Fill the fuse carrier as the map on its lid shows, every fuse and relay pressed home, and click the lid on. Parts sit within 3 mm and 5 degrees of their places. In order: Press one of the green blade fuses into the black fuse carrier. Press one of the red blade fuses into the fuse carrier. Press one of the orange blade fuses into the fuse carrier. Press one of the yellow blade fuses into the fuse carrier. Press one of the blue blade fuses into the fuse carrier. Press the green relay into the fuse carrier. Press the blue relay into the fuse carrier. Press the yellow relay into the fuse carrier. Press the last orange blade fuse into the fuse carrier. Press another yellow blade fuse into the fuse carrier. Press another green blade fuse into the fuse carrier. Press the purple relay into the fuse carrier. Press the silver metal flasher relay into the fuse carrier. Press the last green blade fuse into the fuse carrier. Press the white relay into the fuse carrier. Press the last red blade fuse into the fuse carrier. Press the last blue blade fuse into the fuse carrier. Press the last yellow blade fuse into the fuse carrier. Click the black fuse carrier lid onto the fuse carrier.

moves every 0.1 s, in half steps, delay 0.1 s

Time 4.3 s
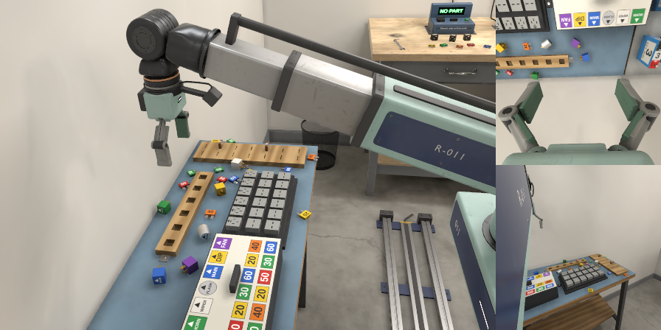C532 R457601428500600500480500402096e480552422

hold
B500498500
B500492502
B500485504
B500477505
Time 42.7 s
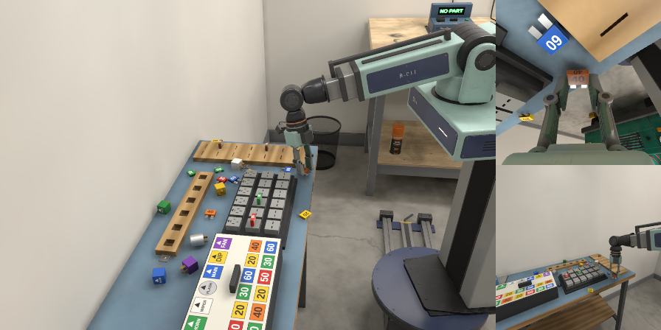C532 R533683527516597480580500560028e548621538

hold
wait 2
R500500500500500500510
R500500500500500500509
hold
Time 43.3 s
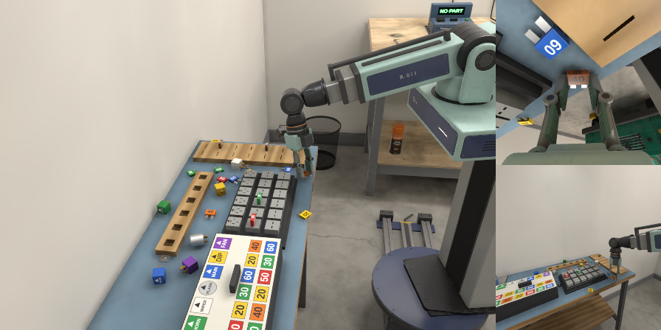C532 R533684527516597480580500560028e548623537

hold
hold
hold
R500492500
R500478500
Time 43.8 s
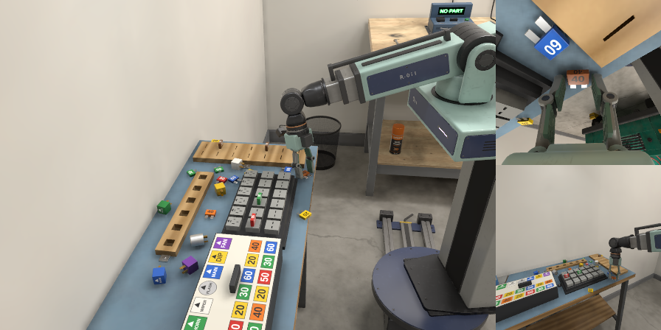C532 R533684527516597480580500560037e548623537

R497460503503500503500
R493444511509500506500
R491448514510500509500
R490472516511502507500
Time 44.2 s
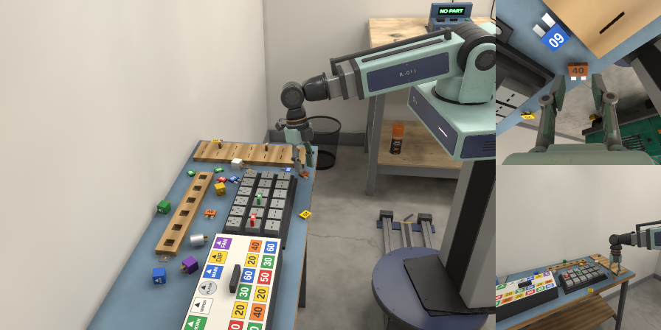C532 R532678527514597482580500560037e549619537

R491494512509500506500
hold
hold
hold
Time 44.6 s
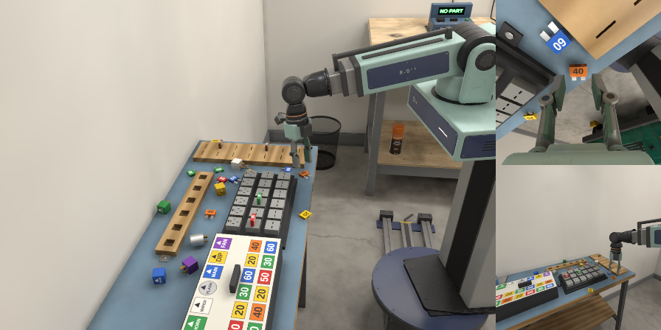C532 R531676529511599486580500560037e549615536

R500508500
R500516500
R500528500500502500500
R500536500
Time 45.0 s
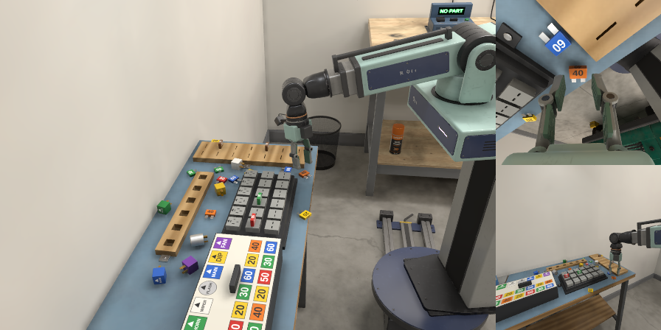C532 R531678529510599487580500560037e549617536

R500538498
R500534498
R500524500
R500516500
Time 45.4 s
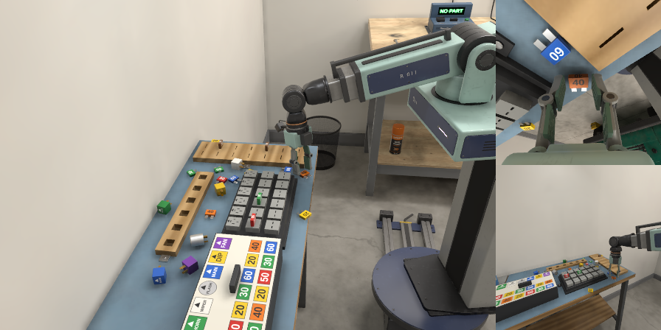C532 R531683529510599487581500559037e549621536

hold
R500504500500500500463
R500502500
hold
